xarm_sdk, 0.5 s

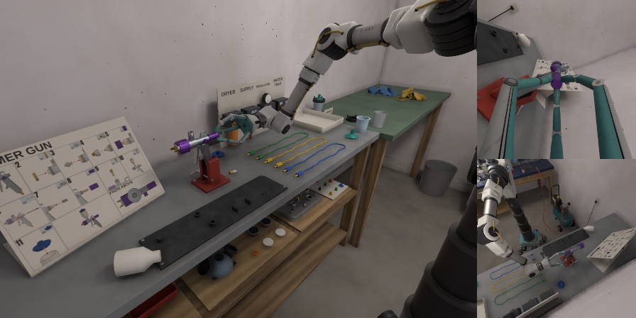R 501 -594 184, 90 43 0, 34 -72 61, 19, tips 0 -16 198, 14 9 198, -13 8 198. Base. Camera 671 247 530, -26 -85 -46, -95 30 -2
arm.set_servo_cartesian([501.1, -594.4, 184.5, 90.2, -52.5, 115.3])
arm.set_gripper_position(90)
arm.move_thumb(0.0, -15.5, 197.7)
arm.move_index(13.8, 8.6, 198.1)
arm.move_middle(-12.8, 8.3, 198.5)
base.move(0.0, 0.0, 0.0)

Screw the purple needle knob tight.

arm.set_servo_cartesian([500.7, -594.4, 184.7, -89.3, -58.0, -64.9])
arm.set_gripper_position(19)
arm.move_thumb(0.0, -6.6, 194.6)
arm.move_index(-1.2, 0.5, 192.0)
arm.move_middle(3.3, -2.1, 191.3)
base.move(-0.1, -0.1, 0.0)
